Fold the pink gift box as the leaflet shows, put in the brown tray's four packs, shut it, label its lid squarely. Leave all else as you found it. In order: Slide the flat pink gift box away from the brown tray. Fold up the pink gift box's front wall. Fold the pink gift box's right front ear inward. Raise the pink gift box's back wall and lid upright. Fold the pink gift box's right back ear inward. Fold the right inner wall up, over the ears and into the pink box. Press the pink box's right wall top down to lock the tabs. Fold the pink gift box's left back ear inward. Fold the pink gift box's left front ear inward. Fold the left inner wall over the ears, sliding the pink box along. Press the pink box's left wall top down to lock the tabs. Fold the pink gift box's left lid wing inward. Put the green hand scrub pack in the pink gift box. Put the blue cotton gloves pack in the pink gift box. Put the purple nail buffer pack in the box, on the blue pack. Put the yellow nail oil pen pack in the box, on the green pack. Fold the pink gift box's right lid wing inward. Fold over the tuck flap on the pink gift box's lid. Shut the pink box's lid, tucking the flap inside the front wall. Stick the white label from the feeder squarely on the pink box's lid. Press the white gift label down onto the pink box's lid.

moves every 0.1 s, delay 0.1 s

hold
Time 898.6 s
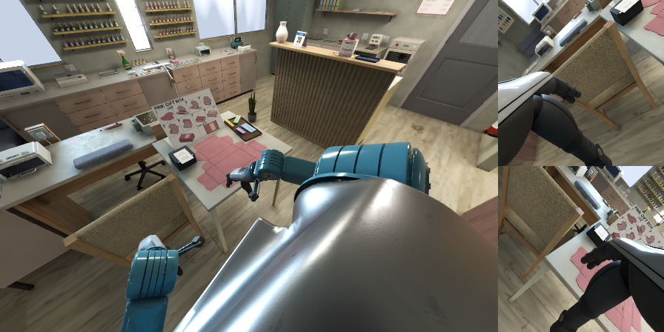C546 R491633340500600500419500559096t515488623i521606624m504606625e581590309 L439633282500600500581500441096t515512623i521394624m504394625e451614201 E446546

Le495499500
Le489498501
hold
hold
hold
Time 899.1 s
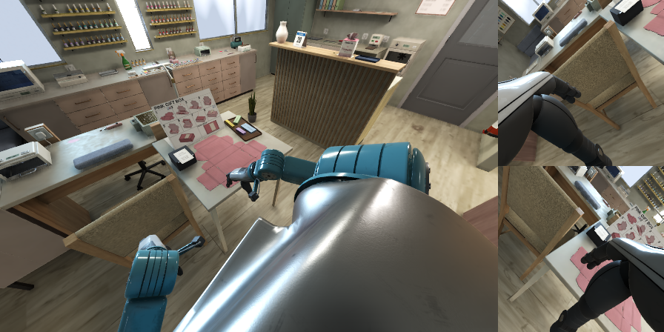C546 R491633340500600500419500559096t515488623i521606624m504606625e581590309 L439632282500600500581500441096t515512623i521394624m504394625e449613201 E446546

hold
B501496499
B502488498
B502480496
B503472495
B504465494
B505458492
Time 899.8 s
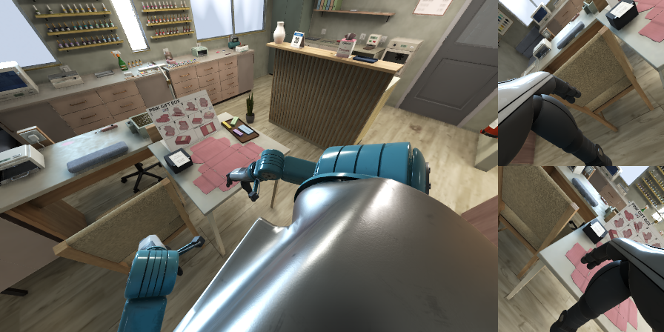C546 R491633340500600500419500559096t515488623i521606624m504606625e581590309 L439632282500600500581500441096t515512623i521394624m504394625e449613201 E446546

B506452491
B507447490
B507442489
B507438488
B508435488
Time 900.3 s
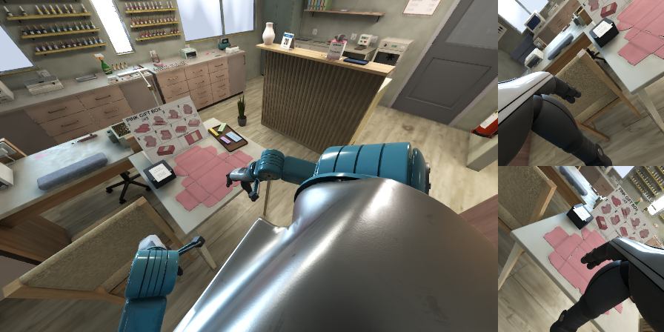C546 R491633340500600500419500559096t515488623i521606624m504606625e581590309 L440632282500600500581500441096t515512623i521394624m504394625e449613201 E446546

B508432488
B508430487
B508430487
B508430487
B508431487
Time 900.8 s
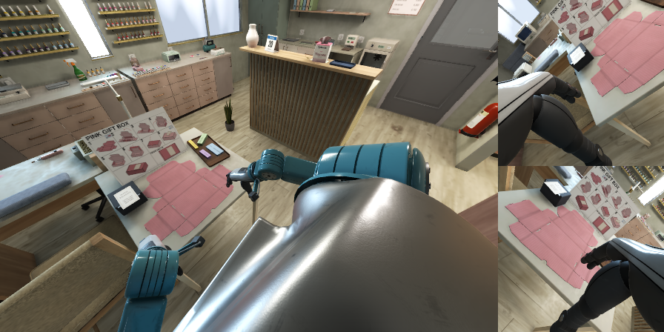C546 R491633340500600500419500559096t515488623i521606624m504606625e581590309 L439632282500600500581500441096t515512623i521394624m504394625e449613201 E446546

B508433487
B508435488
B507439489
B506444489
B506449490
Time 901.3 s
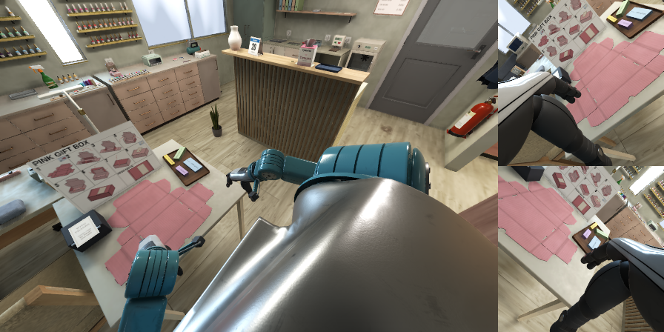C546 R491633340500600500419500559096t515488623i521606624m504606625e581590308 L439632282500600500581500441096t515512623i521394624m504394625e449613201 E446546

B506455491
B505461493
B504468494
B503475496
B502483497
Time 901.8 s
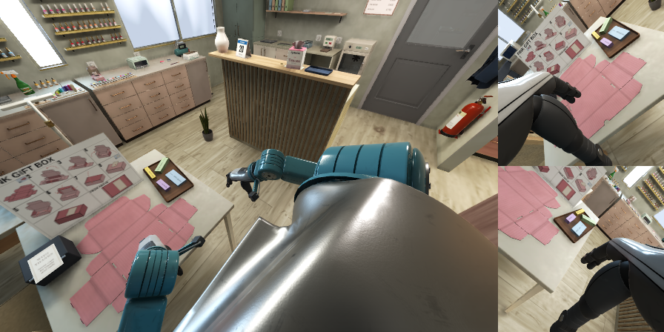C546 R491633339500600500419500559096t515488623i521606624m504606625e581590308 L439632282500600500581500441096t515512623i521394624m504394625e448613200 E446546

B501490498
hold
hold
hold
hold
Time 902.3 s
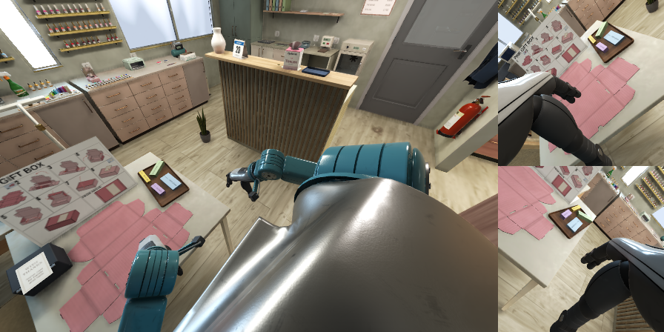C546 R491633340500600500419500559096t515488623i521606624m504606625e581590309 L439632282500600500581500441096t515512623i521394624m504394625e449613201 E446546

hold
E501500
E515503
E542507
E576513
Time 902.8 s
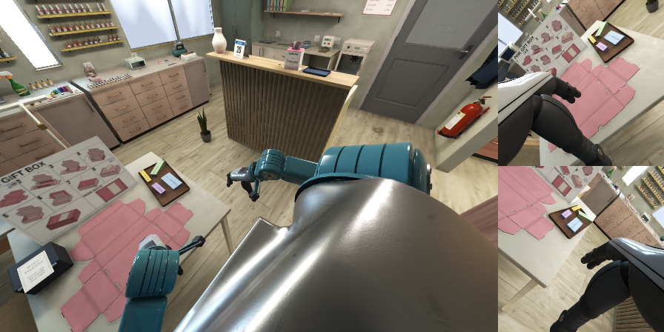C547 R492633340500600500420500560096t515488623i521606624m504606625e582590308 L440632283500600500580500440096t515512623i521394624m504394625e448613202 E447547

E607519
E627523
E634524
E626523
E604519
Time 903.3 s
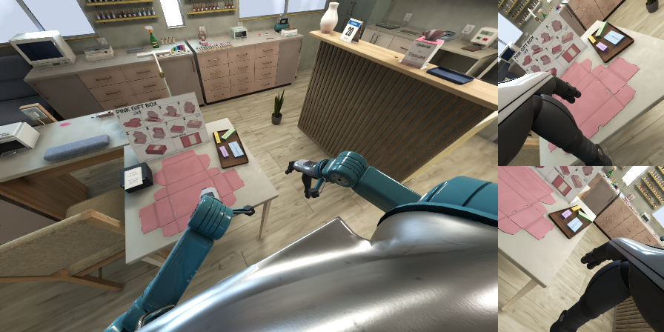C552 R551631328500600500463500593096t515488623i521606624m504606625e612588254 L477630306500600500537500407096t515512623i521394624m504394625e442611232 E478552

E570512
hold
hold
hold
hold
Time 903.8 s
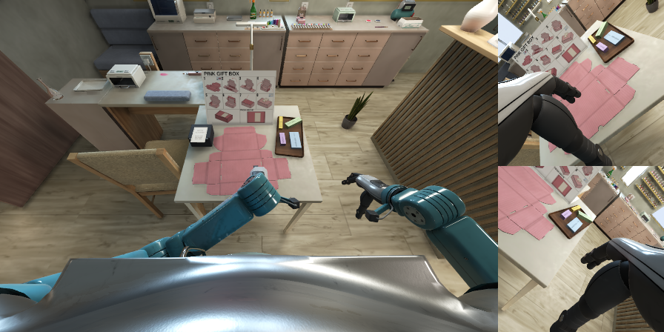C556 R584630302500600500500500600096t515488623i521606624m504606625e613587211 L507629309500600500500500400096t515512623i521394624m504394625e447610254 E500556

hold
hold
R499500502 L499500501
R495498510501499500500t500506501i500494501m500494500 L493498508501501500500t500494501i500506501m500506500
R489497520502498500500t500511501i500489501m500488500 L486497517502503499500t500489501i500511501m500512500
R481495533504496501500t500511501i500488501m500488500 L477495529504505499500t500488501i500512501m500512500
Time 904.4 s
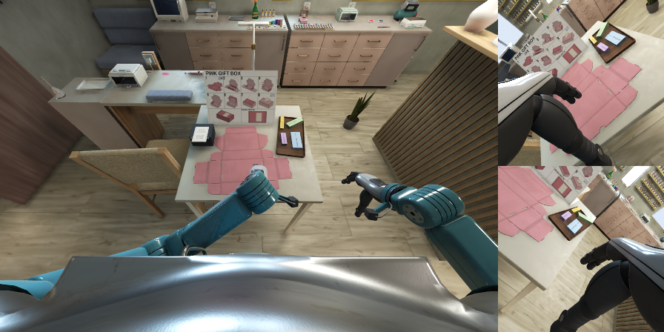C556 R583629305500600501499499600096t515492624i521601625m504603625e612587212 L506628312500600501499501400096t515508624i521399625m504397625e446609255 E500556

R476493542505495501500t500512500i500488500m500488500 L470494537505507499500t500488500i500512500m500512500
R474492547506494501500t500512500i500489500m500488500 L467493540505507499500t500488500i500511500m500512500e465493518
R473492548506494501500t500512500i500489500m500488500 L466493541505507499500t500488500i500511500m500512500e462489521
R473493548506494501500t500502500i500499500m500496500 L467493541505507498500t500498500i500501500m500503500e463487518
R473492547506495501500t500511500i500494500m500497500 L467493540505507498500t500489500i500506500m500503500
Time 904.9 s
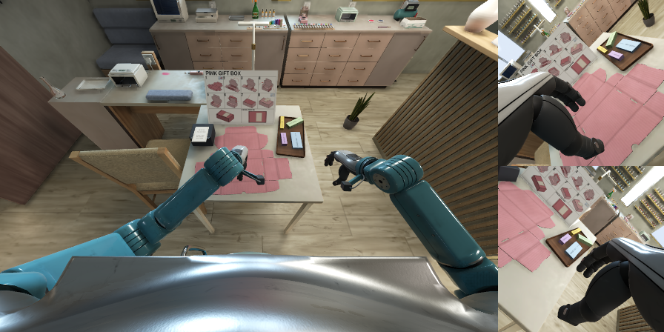C556 R570626327498600510490490599058t515510624i521583626m504583625e608595233 L491625331502600509487509401058t515490624i521417626m504417625e431606263 E500556

R474492547506495502500t500501500i500498500m500498500 L467493540505507499500t500499500i500502500m500502500
R474492547506494502500t500503500i500496500m500495500 L466493540506507499500t500497500i500504500m500505500
R474493547506494501500t500506499i500495499m500497499 L466493540506508498500t500496499i500504499m500502499
R473493547506494501500t501521497i500486498m500493499 L466493540505508498500t501481497i500513498m500506499
R473492547506494501500t500501500i500499500m500499500 L467493541505507499500t500499500i500502500m500501500
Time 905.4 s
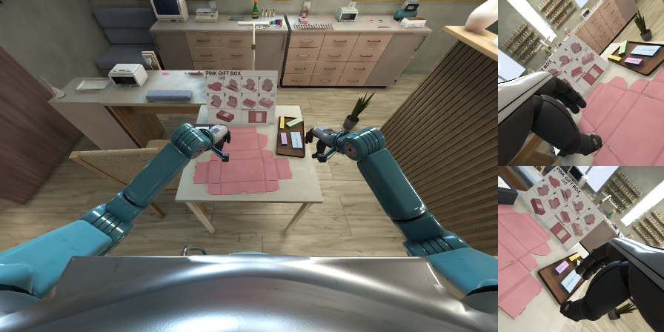C556 R556622352494598519480480596046t515517624i521577625m504579625e597599255 L473622352507598518474519405047t515483624i521422625m504421625e416599269 E500556

R474492548506495501500 L467493541506507499500i500497501m500501501
R474493548506495501500 L467493540506507498500
R474493547507494502500 L466493540505507498500i500498500
R474493547507494502500 L467493540505507499500
R476493546506495501500 L468493539505507499500
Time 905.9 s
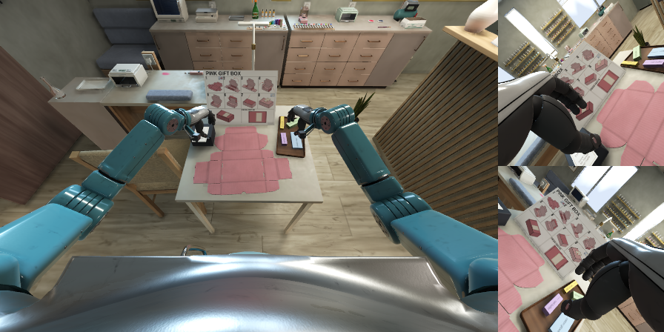C556 R543618378490595528471470591047t515516624i521577625m504578625e583594275 L456618374512596525463528411047t515484624i521422626m504422626e407590277 E500556

R480494538505496501500 L473494532505506499500
R485496527504497501500 L480496523504504499500
R492499513 L491498511
R498499504 L498499504
hold
